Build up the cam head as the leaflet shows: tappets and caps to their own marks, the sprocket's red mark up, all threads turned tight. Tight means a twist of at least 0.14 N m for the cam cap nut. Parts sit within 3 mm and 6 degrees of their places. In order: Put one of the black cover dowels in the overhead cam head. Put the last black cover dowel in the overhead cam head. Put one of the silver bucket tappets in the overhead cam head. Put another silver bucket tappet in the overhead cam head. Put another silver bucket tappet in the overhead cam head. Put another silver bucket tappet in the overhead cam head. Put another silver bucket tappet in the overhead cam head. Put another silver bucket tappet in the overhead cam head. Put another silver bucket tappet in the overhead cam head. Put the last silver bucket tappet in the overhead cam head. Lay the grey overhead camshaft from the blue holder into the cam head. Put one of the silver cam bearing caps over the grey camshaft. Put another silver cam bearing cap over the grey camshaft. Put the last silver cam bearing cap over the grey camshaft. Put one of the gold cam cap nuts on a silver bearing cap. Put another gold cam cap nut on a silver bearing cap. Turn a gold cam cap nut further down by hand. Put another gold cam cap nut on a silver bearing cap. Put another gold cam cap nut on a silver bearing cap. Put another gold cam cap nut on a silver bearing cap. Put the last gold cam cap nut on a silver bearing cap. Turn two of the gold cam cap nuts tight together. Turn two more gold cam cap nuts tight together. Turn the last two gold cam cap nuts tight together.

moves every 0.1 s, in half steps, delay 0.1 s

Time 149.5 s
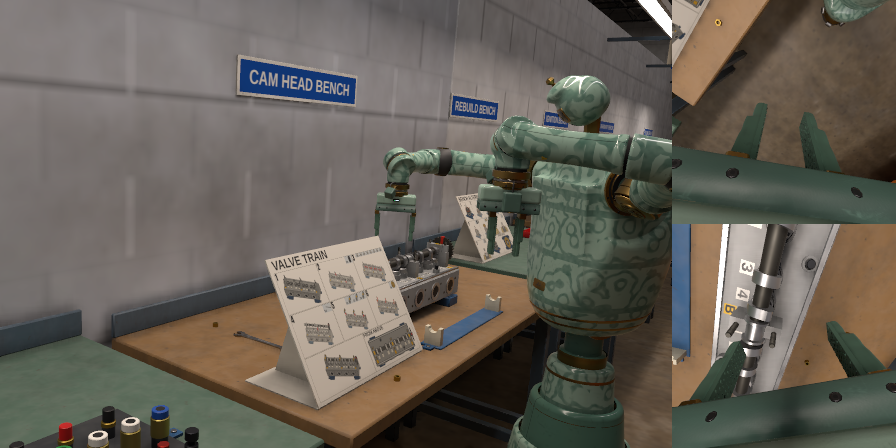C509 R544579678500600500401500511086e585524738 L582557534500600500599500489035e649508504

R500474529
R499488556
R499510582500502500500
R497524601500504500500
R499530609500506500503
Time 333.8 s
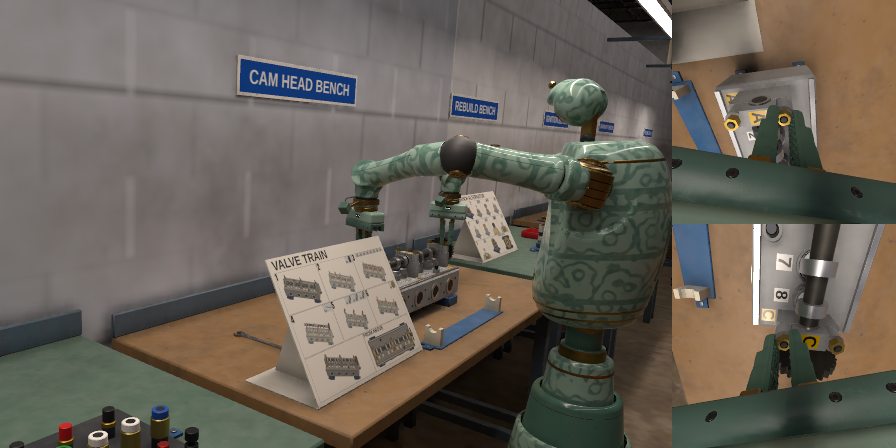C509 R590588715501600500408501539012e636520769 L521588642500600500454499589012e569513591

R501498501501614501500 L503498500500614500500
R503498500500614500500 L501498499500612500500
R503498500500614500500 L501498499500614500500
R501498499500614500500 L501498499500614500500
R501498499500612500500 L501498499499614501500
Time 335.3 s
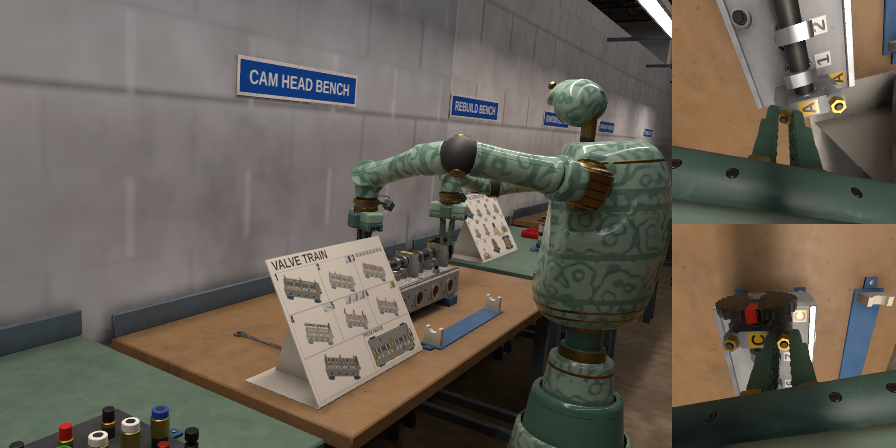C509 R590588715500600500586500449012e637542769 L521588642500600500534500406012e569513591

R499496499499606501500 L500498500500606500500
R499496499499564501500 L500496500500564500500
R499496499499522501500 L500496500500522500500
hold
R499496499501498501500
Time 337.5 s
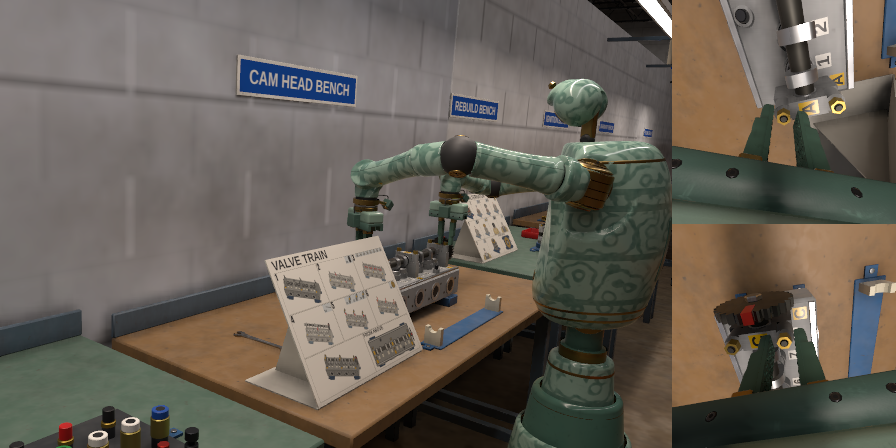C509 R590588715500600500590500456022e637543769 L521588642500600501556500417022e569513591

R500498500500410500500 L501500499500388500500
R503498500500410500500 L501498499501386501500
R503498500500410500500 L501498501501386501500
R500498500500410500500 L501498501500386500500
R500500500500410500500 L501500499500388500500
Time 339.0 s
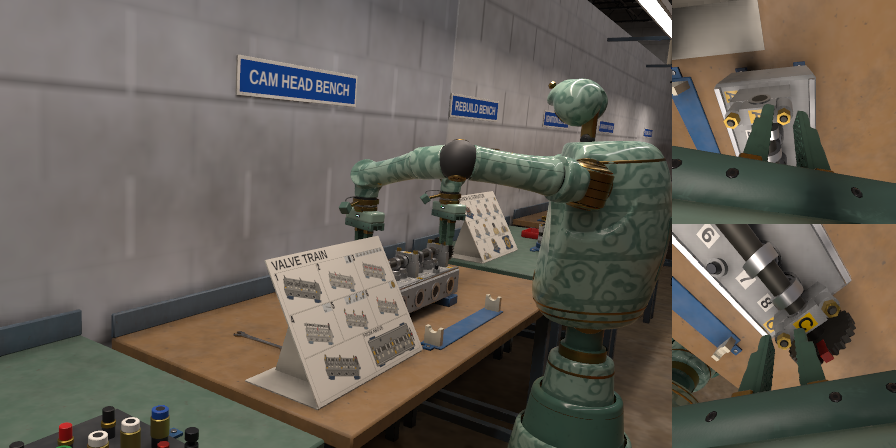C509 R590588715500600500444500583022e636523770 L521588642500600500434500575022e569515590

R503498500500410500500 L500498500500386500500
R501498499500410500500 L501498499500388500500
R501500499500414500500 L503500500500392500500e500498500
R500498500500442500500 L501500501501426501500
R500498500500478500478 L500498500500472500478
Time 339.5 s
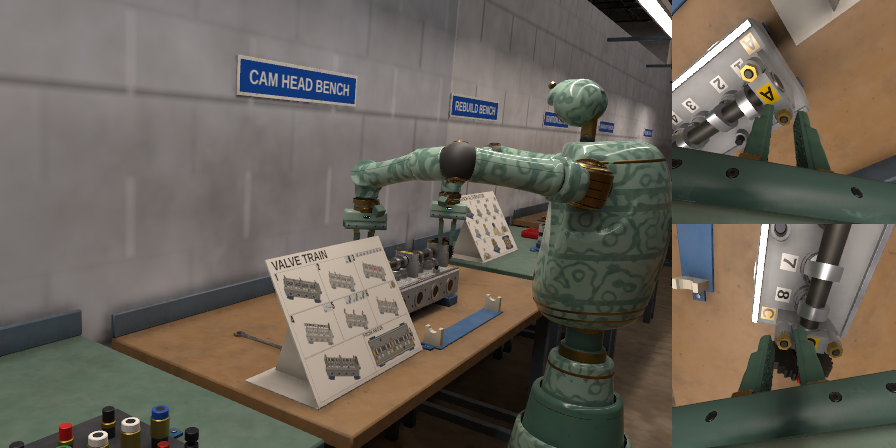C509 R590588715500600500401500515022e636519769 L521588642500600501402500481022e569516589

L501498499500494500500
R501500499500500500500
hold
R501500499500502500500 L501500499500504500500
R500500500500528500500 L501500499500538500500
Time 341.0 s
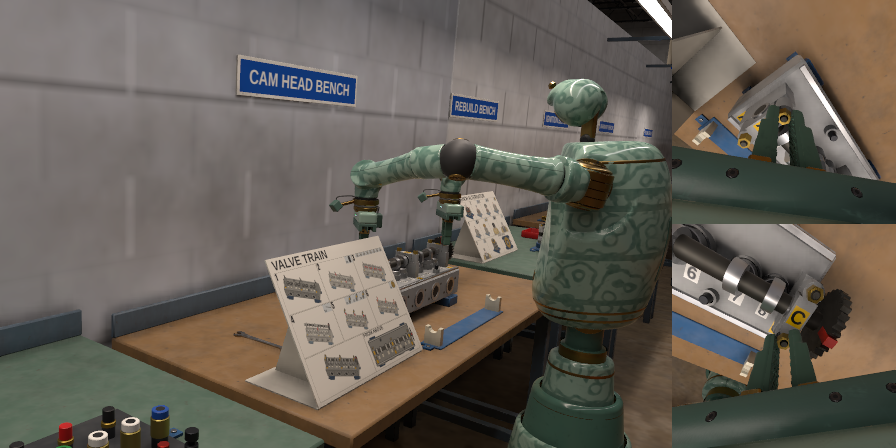C509 R590587715500600500496500600012e636526770 L521588642501600501501499600012e569515590

R501500499500582500500 L501498499500606500500
R501498499500582500500 L501498499500606500500
R501498499500582500500 L501498499500606500500
R501498499500582500500 L501498499500606500500
R501498499500582500500 L501498499500606500500
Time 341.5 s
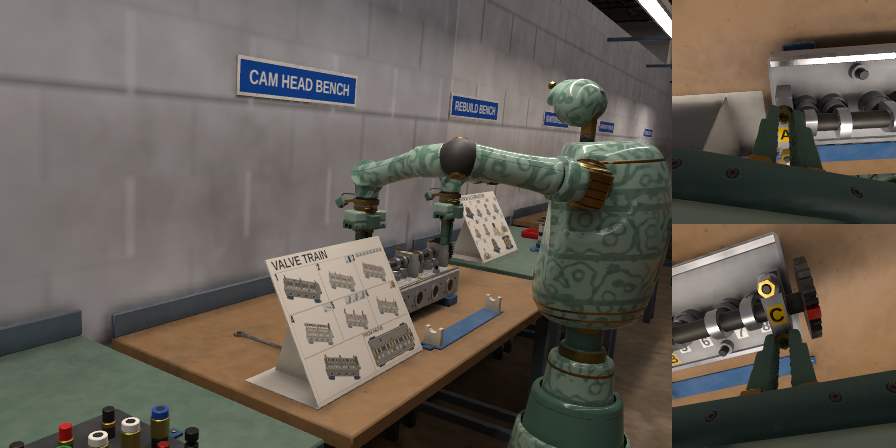C509 R590588715500600500568500573012e637532770 L521588642500600500586500552012e569514590

R501498499500582500500 L501498499500606500500
R501498499500582500500 L501498499500606500500
R501498499500582500500 L501498499500606500500
R500498500500582500500 L501498499500606500500
R500498500500582500500 L501498499500606500500
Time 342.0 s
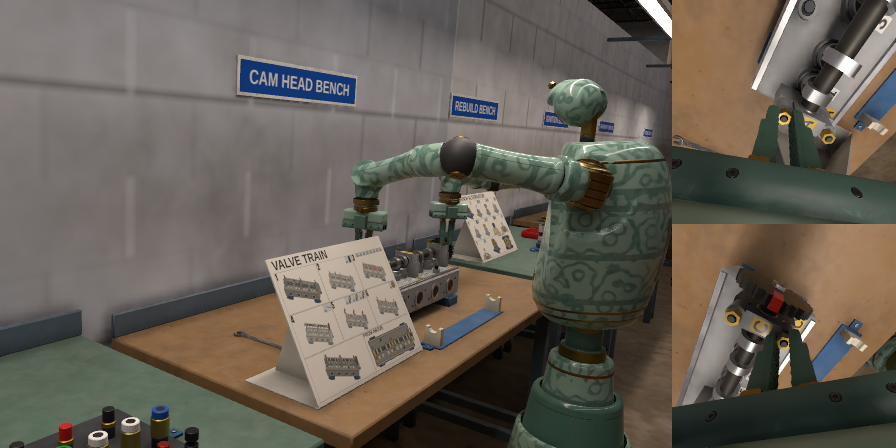C509 R590588715500600500600500503012e637537770 L521588642500600501589500454012e569514590

R500498500500580500500 L501498499500604500500
R500498500500568503500 L501498499500588500500
R499498499500552503500 L501498499500566500500
R499498499500530500500 L501498499500538500500
L501498499500514500500
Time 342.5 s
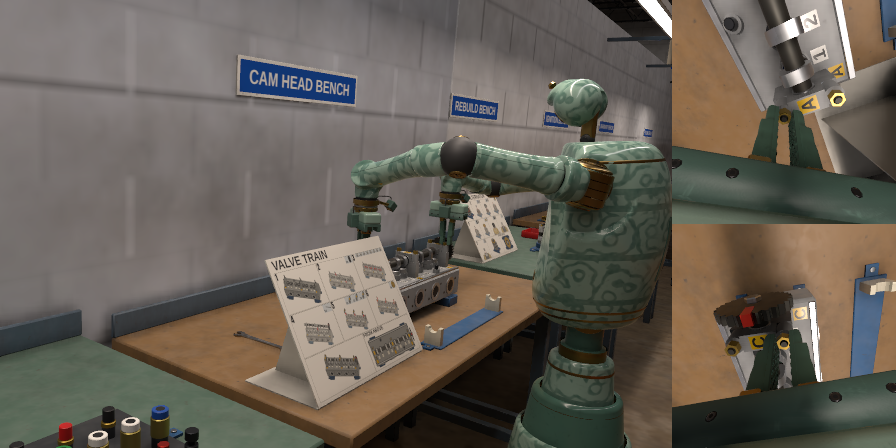C509 R590588715500600500583500444013e637542769 L521588642500600501529501404012e569514590

hold
hold
R500498500500500500510 L501498499500502500510
R500498500500500500509
hold
hold
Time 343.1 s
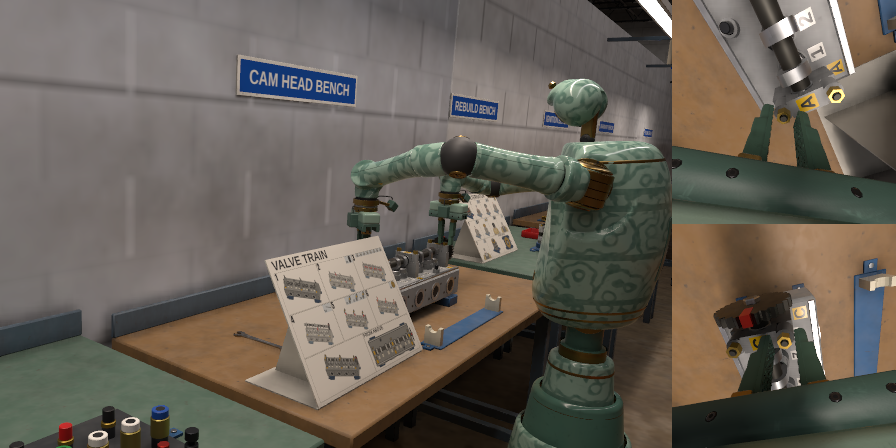C509 R590587715501600500582500443022e637542769 L521588642500600501526501404022e569514590

R500492500 L501488501
R503470503 L501464501
R508448515500498500500 L504438496
R518434540500492500500 L512420486500498500500
R524432565500486500511 L523412471500488500500
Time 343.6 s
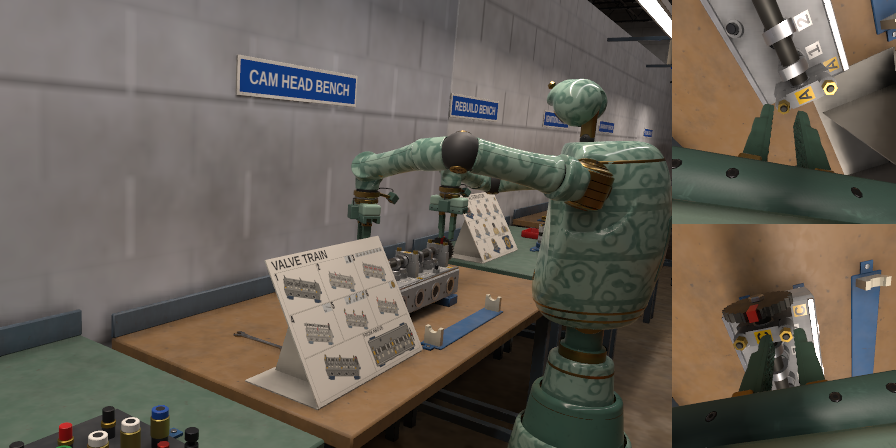C509 R590581716500600500582500443022e638539770 L521581642500600501526501403022e570509589

R529438582500480500500 L538420447500468500500
R533446592500474500535 L553434425499450499524e538454417
R534450596501470499500 L561452409499438499500e547468403
R534454594501472499538 L564466407500436497540e551484399
R530460584500478500500 L561480412500442497537e550504406
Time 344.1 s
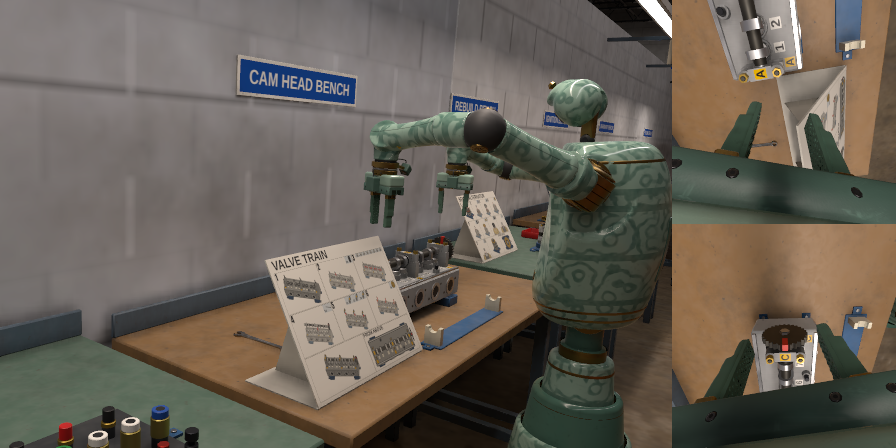C509 R598565739500600500592500462067e654526782 L532561626499600501557501418046e579498570

R524468570501484499500 L553488425499454499524e543520420
R517476555501490499500 L539492442499472499500e534524439
R511482536 L526496463499488499500e523510466
R505492517 L514500482e511504485
R503498506
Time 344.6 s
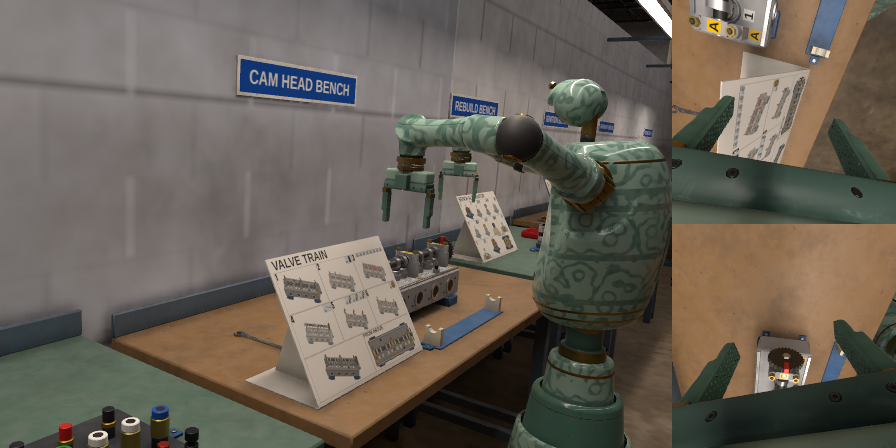C509 R604557756500600499597500474100e667520787 L544557608499600501582501443099e590501550

hold
hold
hold
hold
hold
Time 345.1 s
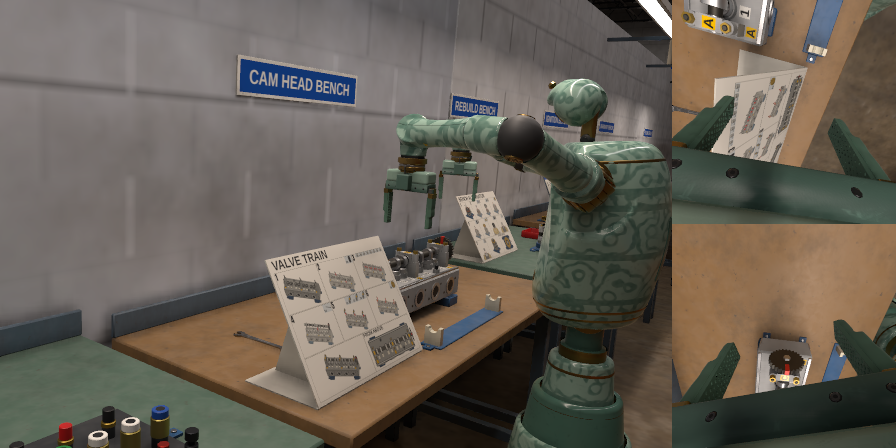C509 R604557757500600500597500474100e668520787 L545558607500600500582500443099e590501550

hold
hold
hold
hold
hold
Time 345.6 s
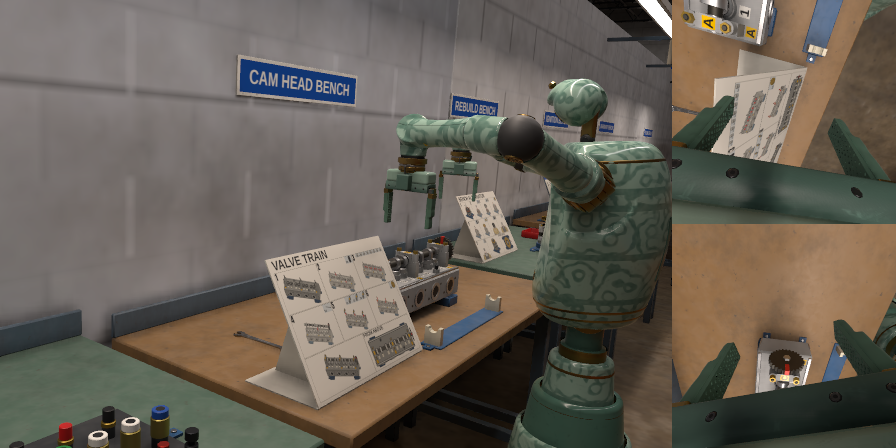C509 R604557757500600500597500474100e668520787 L545558607500600500582500443099e590501550

done
